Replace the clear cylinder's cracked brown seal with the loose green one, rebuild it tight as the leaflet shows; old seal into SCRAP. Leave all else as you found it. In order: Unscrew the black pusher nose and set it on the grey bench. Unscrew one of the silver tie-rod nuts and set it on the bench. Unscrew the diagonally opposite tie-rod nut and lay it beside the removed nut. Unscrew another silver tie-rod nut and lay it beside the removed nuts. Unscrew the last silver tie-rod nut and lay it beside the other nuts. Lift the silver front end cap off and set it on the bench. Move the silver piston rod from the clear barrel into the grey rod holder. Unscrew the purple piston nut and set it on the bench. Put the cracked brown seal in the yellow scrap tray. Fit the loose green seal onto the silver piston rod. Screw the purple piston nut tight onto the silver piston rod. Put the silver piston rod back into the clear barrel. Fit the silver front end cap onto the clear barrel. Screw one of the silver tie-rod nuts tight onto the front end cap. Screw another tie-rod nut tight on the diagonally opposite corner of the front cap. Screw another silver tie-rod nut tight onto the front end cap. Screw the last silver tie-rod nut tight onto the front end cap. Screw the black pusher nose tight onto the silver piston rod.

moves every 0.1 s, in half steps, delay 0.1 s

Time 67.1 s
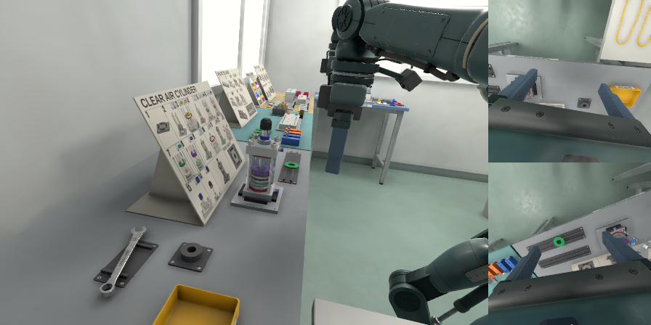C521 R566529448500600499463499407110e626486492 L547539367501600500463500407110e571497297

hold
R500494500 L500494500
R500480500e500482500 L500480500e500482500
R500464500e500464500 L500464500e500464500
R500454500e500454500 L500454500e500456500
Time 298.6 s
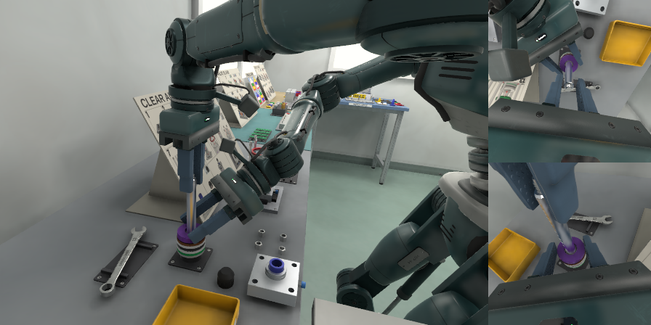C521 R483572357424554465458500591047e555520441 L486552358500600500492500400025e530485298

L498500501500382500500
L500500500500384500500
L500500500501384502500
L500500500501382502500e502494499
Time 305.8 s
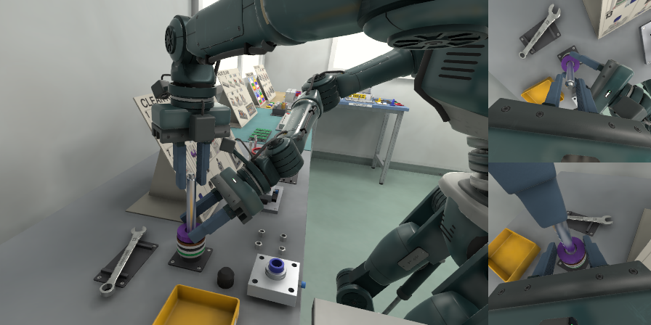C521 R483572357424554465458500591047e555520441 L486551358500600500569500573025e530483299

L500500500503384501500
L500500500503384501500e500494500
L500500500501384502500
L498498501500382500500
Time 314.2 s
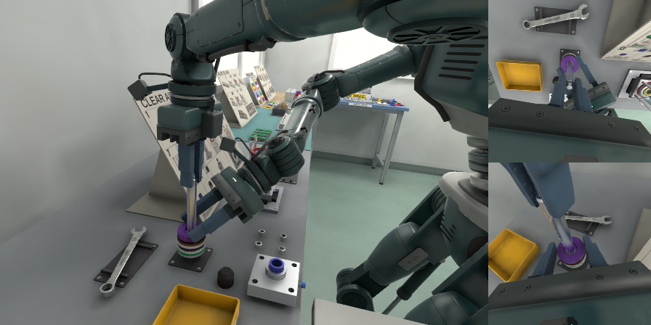C521 R483572357424555466459500591047e555519441 L486551359500600500566500575015e530483299

L499500498497618499500
L499500498497616499500
L499500498497616499500
L498500496497618499500
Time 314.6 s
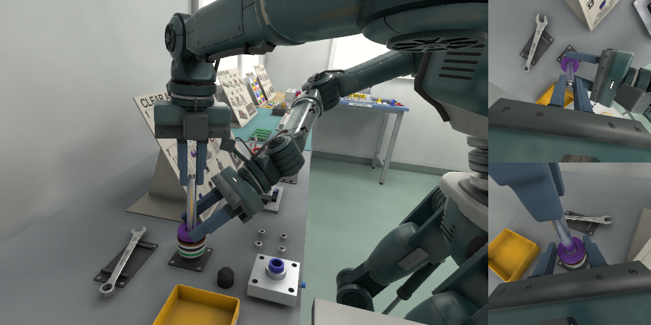C521 R483572357424555466459500591047e555519441 L486551359500600500600500496015e530484298

L498500496497618499500e502494499
R499502503 L499500498498616501500
L499500498498618501500
L497500499497618499500
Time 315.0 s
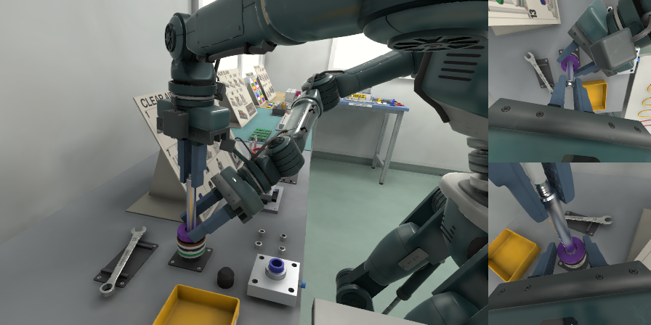C521 R483572357424555466459500591047e555520441 L486551359500600501559501419015e531484298

L497500499497618499500
L499500498497616499500
L499500498498616501500
L499500498498618501500e497496504
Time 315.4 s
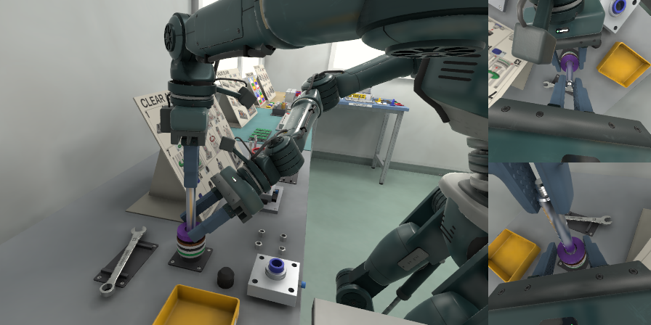C521 R483572357424555466459500591047e555520441 L486551358500600501485501401015e531485298

L499500498497610499510
L498500501497568499500
L500500500498522501500
hold
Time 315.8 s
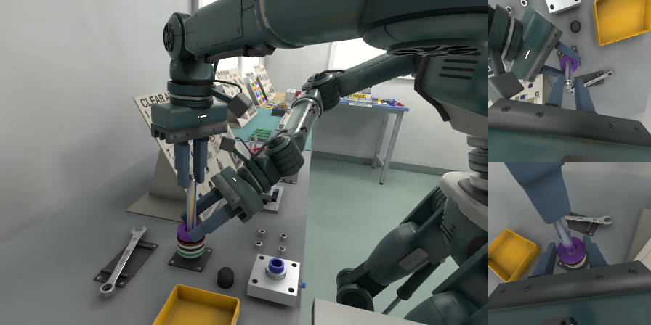C521 R483572357423554466459500591047e555519441 L486551358500600500430501429025e530485298

L500500500498492501500
L498500501500450500500
L498500501501406502500
L500500500501388502500
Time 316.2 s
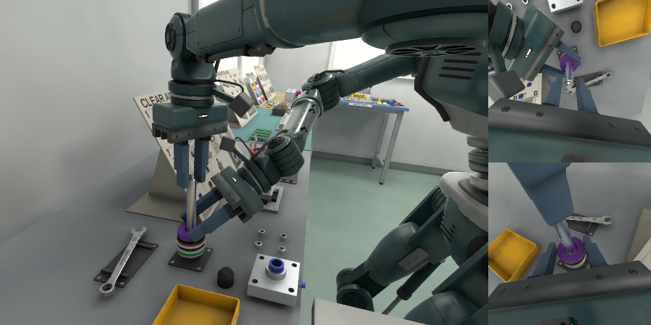C521 R483572357423554466459500591047e555519441 L485550358500600500450500413025e530485298

L500500500502384499500
L500500500502382499500e502494499
L500500500501384502500
L501500502501382502500
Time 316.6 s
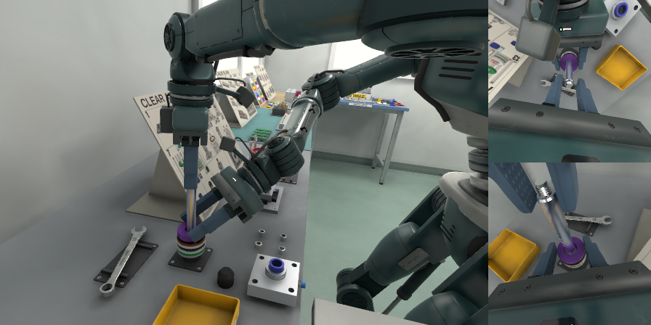C521 R483572357423554466459500591047e555520441 L486550358500600500546500411025e530484298

L500500500503382501500
L500500500503384501500
L500500500502384499500e499490503
L500500500502384499500
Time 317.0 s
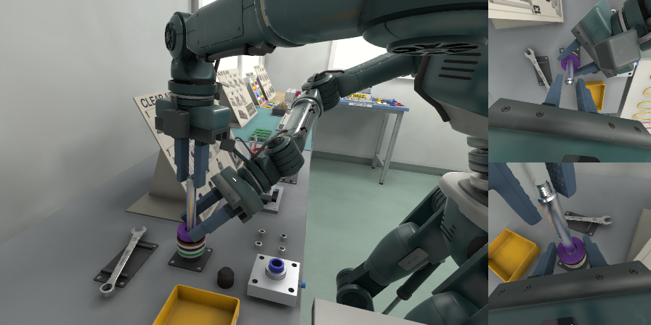C521 R483572357423554466459500591047e555519441 L486550358500600500598500480025e530484298

L498500501501382502500
L500500500501382502500
L500500500500384500500
L500500500500382500500
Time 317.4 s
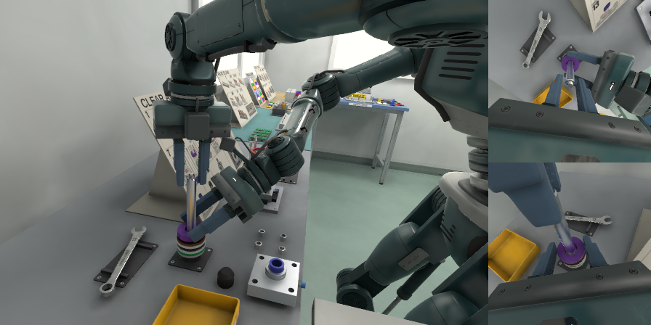C521 R483572357423554466459500591047e555519441 L486550358500600500583500555025e530483299

L498500501501384502500
L498500501501384502500e502492499
L500500500503382501500
L500498500503382501500
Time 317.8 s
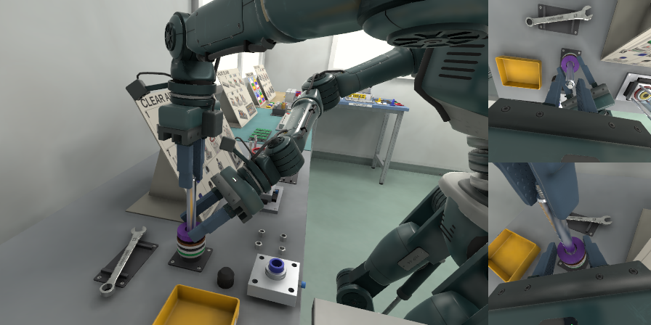C521 R483572357423554466459500591047e555520441 L486550358500600500498500600025e530482299

L500500500502384499500
L500500500500384500500
L500500500500382500500
L500500500501384502500e499490503
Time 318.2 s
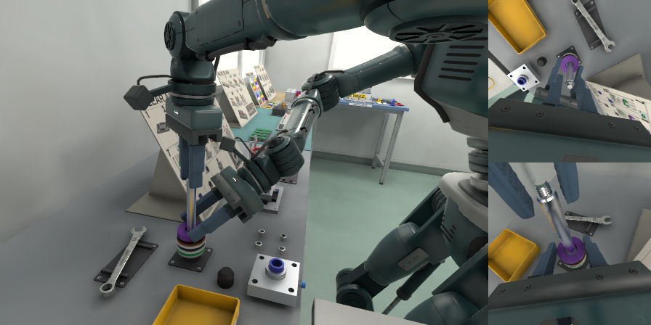C521 R483572357423554466459500591047e555520441 L486550358500600500428500570025e530482299

L500500500503392501475
L499498503502432499500
L500500500
hold
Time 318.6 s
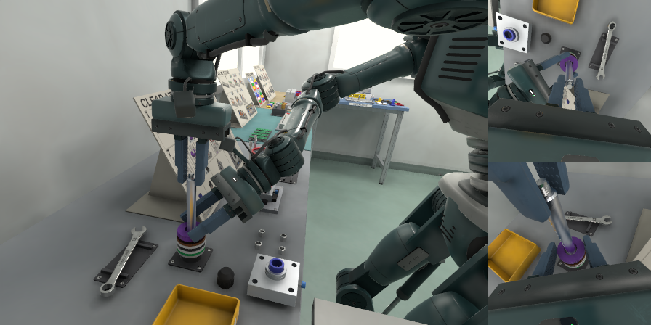C521 R483572357424554466459500591047e555520441 L486550358500600500401500514015e530481299

L500502500500508500500
L500502500498550501500
L500502500497594499500
L500502500499614498500
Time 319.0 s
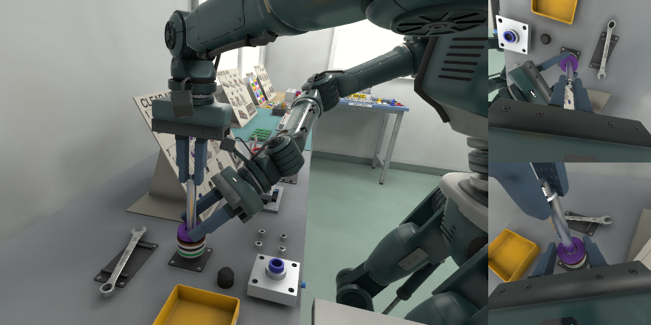C521 R483572357423554466459500591047e555520441 L486550358500600500408500538015e530482299

L500502500499618498500
R498502501 L500502500497616499500
L500502500497618499500
L502502499499618498500e500496500
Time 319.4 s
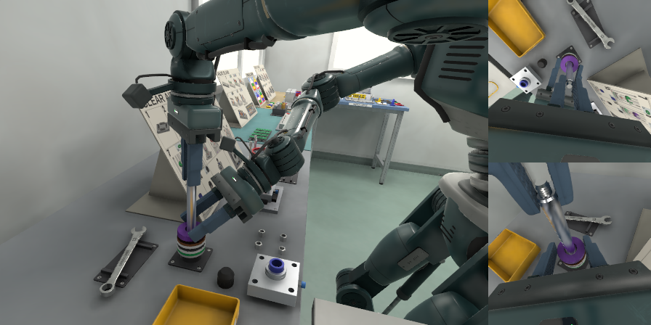C521 R483572357424555466459500591047e555520441 L485550359500600500483500599015e530483299

L502502499499616498500
L499502498497616499500
R498502501 L499502498497618499500
L499502498497618499500
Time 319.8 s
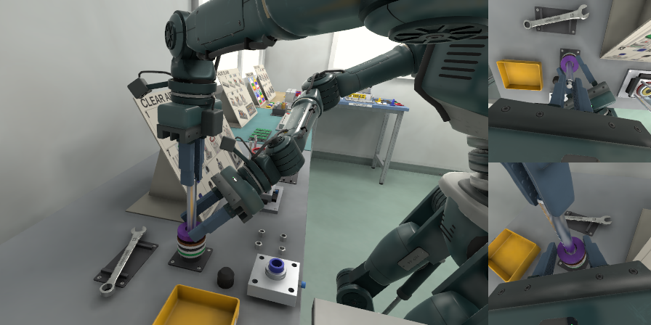C521 R483572357424555466459500591047e555519441 L486550359500600500566500575015e530483299

L499502498497618499500
L499502498497616499500
L498502496498616501500
L499502498498618501500e500494500
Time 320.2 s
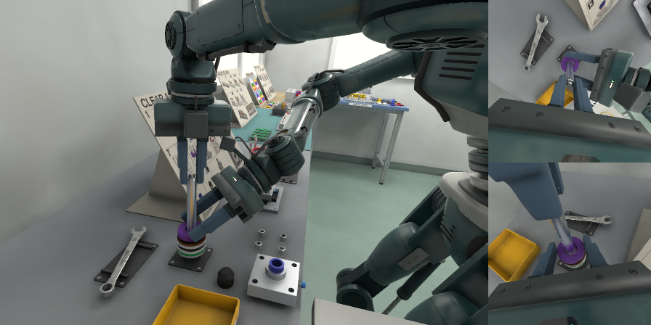C521 R483572357424555466459500591047e555519441 L486550359500600500600500507015e530484298

L499502498497618499500
L497502499497618499500
L497502499497618499500
L499502498497616499500
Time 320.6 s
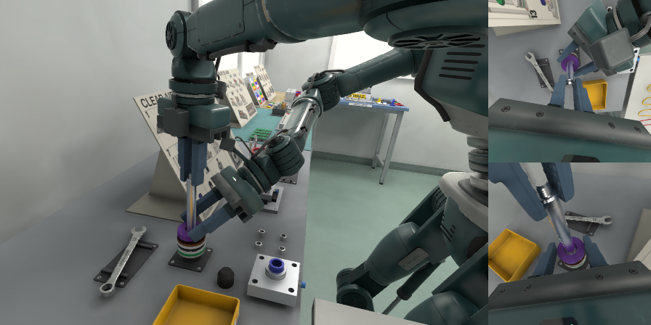C521 R483571357424555466459500591047e555519441 L486550359500600500568500426015e530484298

L499502498497616499500
R501502502 L499502498497618499500
L497502499497618499500
L497502499497618499500
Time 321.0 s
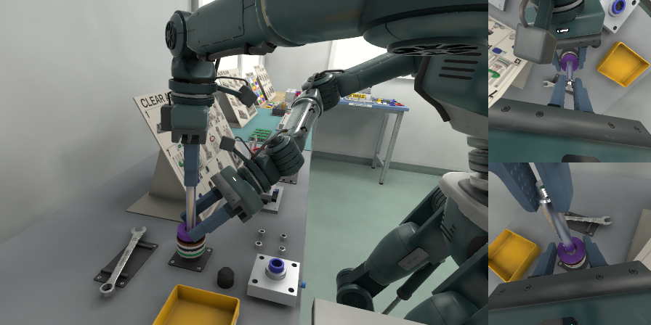C521 R483571357423554466459500591047e555519441 L486550358500600500485500401015e530485298

L498502501497610499500e499498503
R501500502 L500502500498566501500
R500498500 L500502500498524501500
R500496500
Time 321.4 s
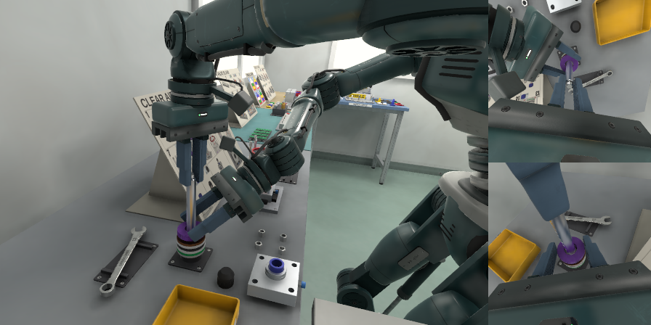C521 R483571357424555466459500591047e555519441 L486550358500600500430500429015e530485298

hold
hold
hold
L498502501500498500510
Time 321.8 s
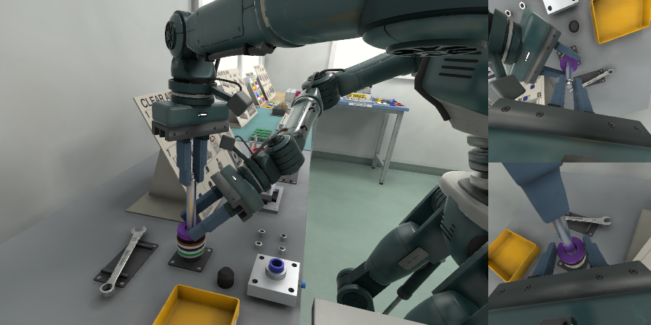C521 R483571357424555466459500591047e555519441 L486550358500600500429500430015e530485298

hold
hold
L500498500
L500484500500494500500
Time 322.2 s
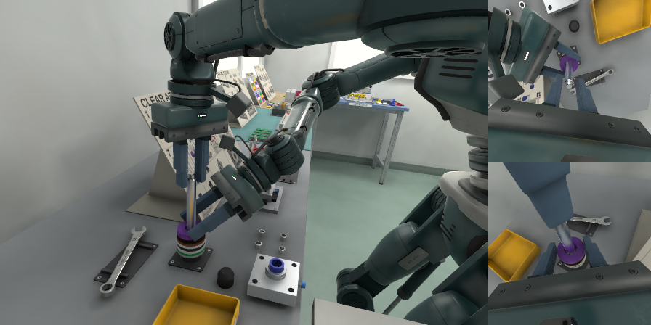C521 R483571357424555466459500591047e555519441 L486550358500600500429500429025e530485298

R500500500 L500462500500482500500
L499440489500464500500
L496426472500448500500
R500486500 L493438445500442500500
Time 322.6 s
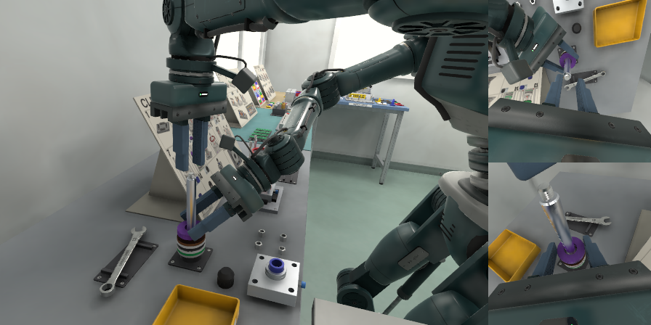C521 R483571357424555466459500591047e555519441 L485538355500600500450500414025e532480296

R500462500 L489470417500444500500
R500438500 L485494401500448500500
R499424498 L486500403500452500500e531498452
R499416498 L489500422500460500500e526496463
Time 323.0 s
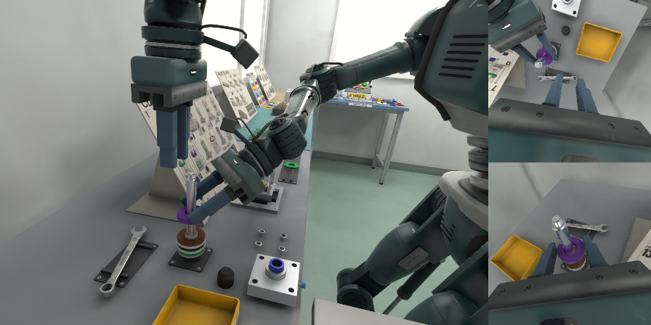C521 R483559357424555466459500591047e552512444 L482534336500600500488500401025e538478285

R498416501 L493500449500474500500
R505418504 L496500475500486500500
R519426510 L500500491
R542448523
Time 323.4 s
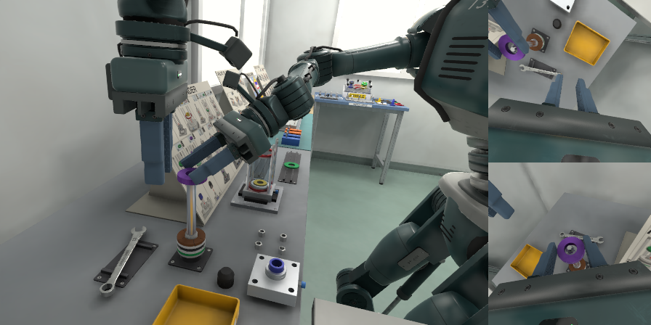C521 R485541358424555466459500591047e549502448 L481534328500600500501500400025e540478282

R569482540 L500500500
R576516543
R562552535
R538578520
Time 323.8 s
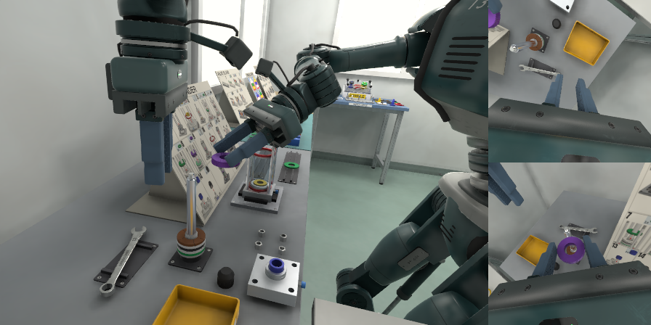C521 R500545367424555466459499591047e552505459 L481534329500600500501500400025e540478282

R517590507
R504594503
R502596499
R502594499
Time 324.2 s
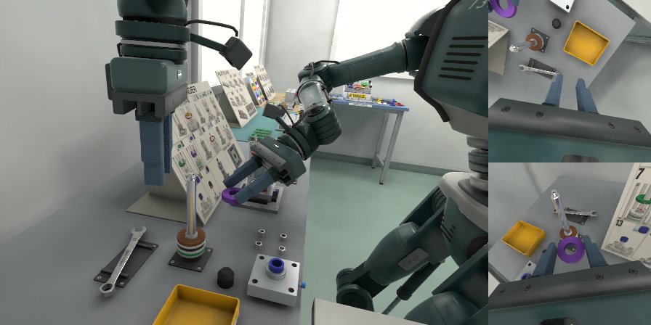C521 R501564367424555466459499591047e556516458 L481534328500600500501500400025e540478282

R503594501
R503584501
R502564499
R500544500
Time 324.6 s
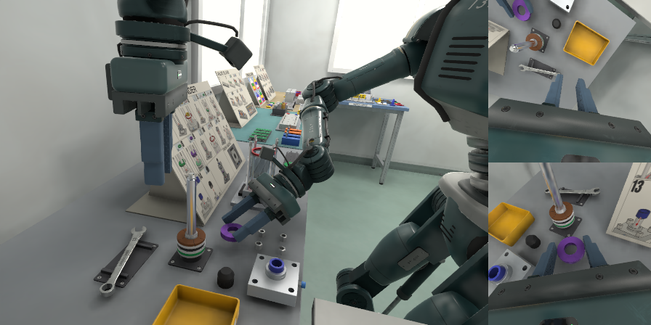C521 R501582367423555466459499591047e560526455 L481534329500600500501500400025e540478282

R501526502
R501512502
R500504500
hold
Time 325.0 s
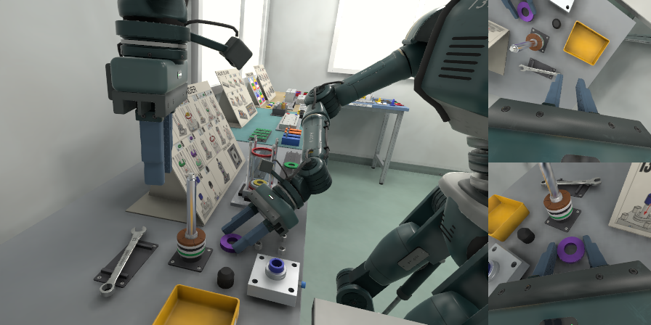C521 R501585367423555466459500591047e561528454 L481534329500600500501500400025e540478282

hold
R500504500499500498517
hold
hold
R500498500
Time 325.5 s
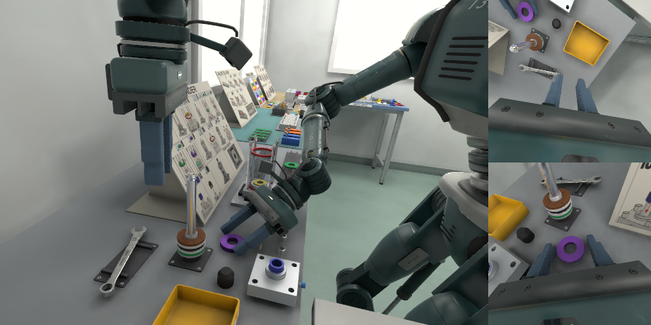C521 R501586367424555466459500591064e561528454 L481534328500600500501500400025e540478282

R500484500 L505504504509492500539
R500460500 L514514513524480498500
R513444507503498501504 L521522518537470496500
R535440522505498502500 L525526521545462494500
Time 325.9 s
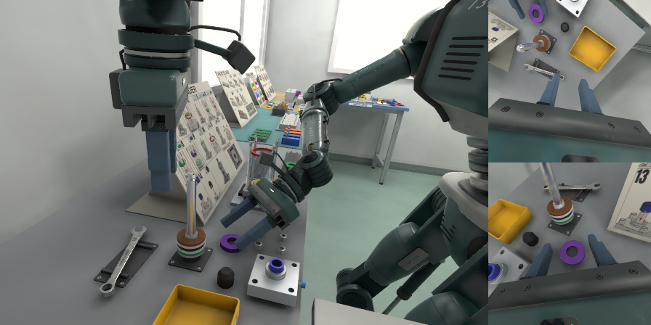C521 R503578368424555466459500591068e560524457 L484537331501599516515515402044e544482277

R561458537508498502500 L524524523546458493500
R586486554508496502500 L524522523545458491500
R599502565508496502500 L523520522545458487500
R598506572507498501500 L520518521543456486500
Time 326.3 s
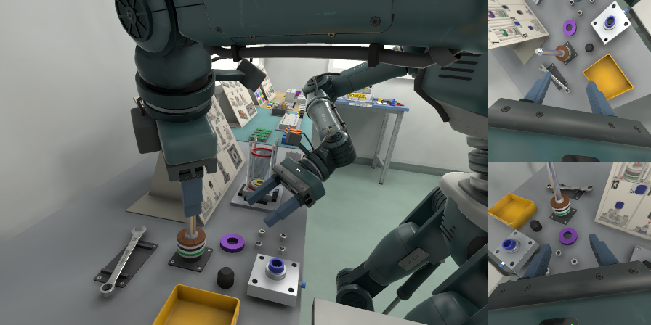C521 R520573379424556467456493590068e563523470 L489542336497588548546544423064e553488268

R595506578504500498500 L517518518542454484500
R589508584 L517518518539454484500
R579508591498504496500 L516518517538454482500
R569508602498508496500 L513518516537454480500
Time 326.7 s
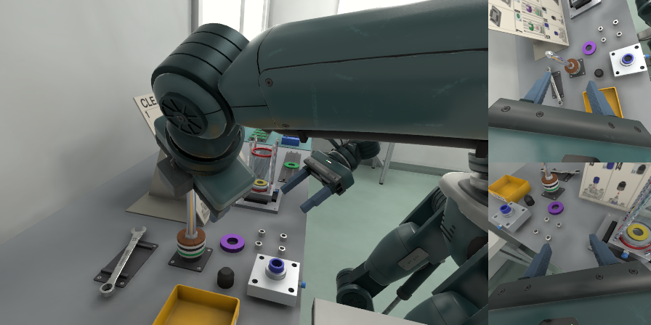C521 R541574400424557469458493590068e575523487 L493546340484569571577553465064e562491262

R557508610499512498500 L512518514534454479500
R546506614500516500500e586468579 L509516513532454480500
R535502620501522502500e588462571 L508516511532452478500
R525500623502526504500e591460560 L508518511531450477500
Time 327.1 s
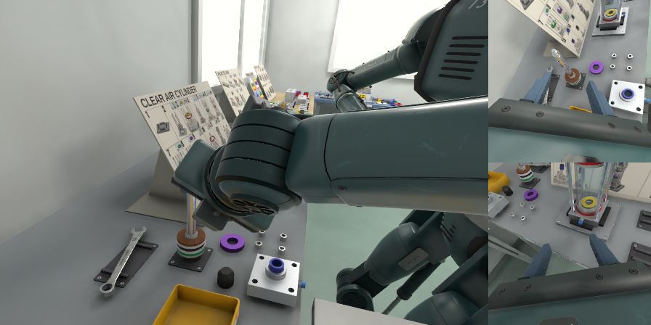C521 R550575423421557478468493595068e594516505 L495550343470556577590544503064e569493258

R520500626501532502500e591456551 L507520512531450477500
R517496627498536501500e588452541 L507520512528450476500
R512492628496542502500 L506522511525450475500
R510490629495546503500 L505524513523450476500
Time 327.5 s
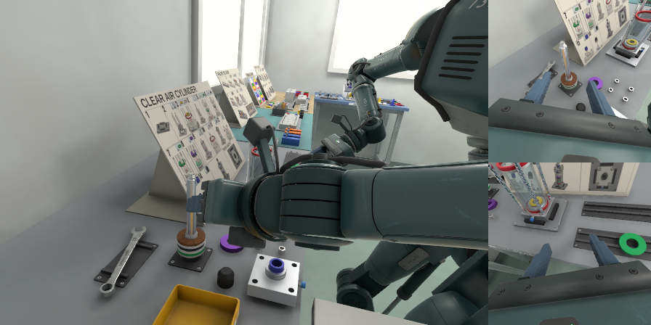C521 R554574451417556499495494600068e614506515 L496554345450548572586521546064e571493258

R509498618493544504500 L502530517522448477500e469496514
R503512598493538504500 L498536517517444477500e461510521
R498524564494526501500 L496550518511444478500
R496530530 L489558526503446485500
